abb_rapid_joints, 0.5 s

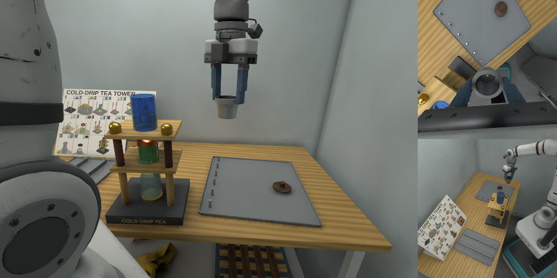R joints -11 4 113 0 63 11, 465 76 326, 0 -1 -100, 0 -100 1, 59. Torso joints 496. Base. Camera 67 -223 414, 69 62 -37, 67 -74 2
MoveAbsJ [-10.8,3.8,112.9,-0.4,63.3,11.1], vmax, fine, tool0;
g_MoveTo 58.6;
Set_torso [495.5];
Set_base [0.0,0.0,0.0];

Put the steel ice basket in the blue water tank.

MoveAbsJ [-25.8,-3.0,112.3,0.0,70.7,22.7], vmax, fine, tool0;
g_MoveTo 48.9;
Set_base [-0.2,0.0,0.0];
